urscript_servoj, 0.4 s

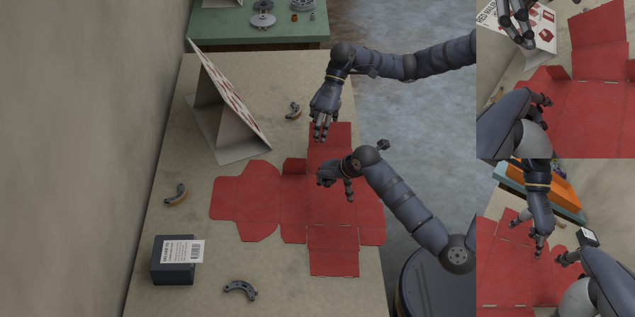R joints 44 28 -29 98 67 -83 -24, 559 -106 189, 4 10 -99, 43 90 10, 96, tips 15 -12 123, 23 104 125, 6 107 125, -10 40 66, -21 39 60. L joints 42 26 -48 101 45 -73 6, 543 52 99, 0 0 -100, -71 70 0, 71, tips 15 12 123, 15 -105 124, 6 -43 77, -10 -40 70, -22 -39 62. Torso joints 700. Base. Camera 666 1131 1251, 10 -72 -69, -100 -7 -7
servoj([0.7736, 0.4815, -0.5115, 1.7042, 1.1770, -1.4497, -0.4236]) # right
rq_move(0) # right
set_thumb([0.015, -0.012, 0.123]) # right
set_index([0.023, 0.104, 0.125]) # right
set_middle([0.006, 0.107, 0.125]) # right
set_ring([-0.010, 0.040, 0.066]) # right
set_little([-0.021, 0.039, 0.060]) # right
servoj([0.7324, 0.4571, -0.8330, 1.7629, 0.7883, -1.2697, 0.1122]) # left
rq_move(66) # left
set_thumb([0.015, 0.012, 0.123]) # left
set_index([0.015, -0.105, 0.124]) # left
set_middle([0.006, -0.043, 0.077]) # left
set_ring([-0.010, -0.040, 0.070]) # left
set_little([-0.022, -0.039, 0.062]) # left
set_torso([0.700])
set_base([0.000, 0.000, 0.0000])

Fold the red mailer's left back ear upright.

servoj([0.7718, 0.4721, -0.5252, 1.7184, 1.1427, -1.4457, -0.3811]) # right
set_index([0.024, 0.106, 0.124]) # right
set_middle([0.006, 0.106, 0.125]) # right
set_little([-0.021, 0.039, 0.059]) # right
servoj([0.7315, 0.4681, -0.8233, 1.7440, 0.8187, -1.2434, 0.0701]) # left
rq_move(123) # left
set_thumb([0.015, -0.004, 0.124]) # left
set_index([0.015, -0.089, 0.124]) # left
set_middle([0.006, -0.043, 0.074]) # left
set_ring([-0.010, -0.040, 0.066]) # left
set_little([-0.021, -0.039, 0.060]) # left
set_base([0.000, 0.000, 0.0002])
